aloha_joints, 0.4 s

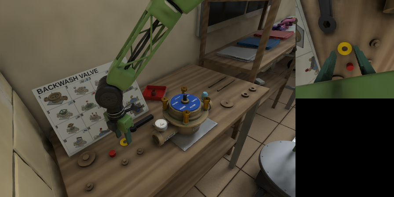R joints -7 75 63 0 42 134, 1071 128 21, 0 0 -100, -81 59 0, 51. Torso joints 861. Base. Camera 911 567 529, 7 -82 -57, -99 -1 -11
[-0.127, 1.309, 1.102, -0.004, 0.736, 2.332, 0.49, 0.861, 0.000, 0.000, 0.000]

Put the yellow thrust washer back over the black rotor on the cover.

[-0.127, 1.313, 1.102, -0.003, 0.728, 2.331, 0.49, 0.861, 0.000, 0.000, 0.000]
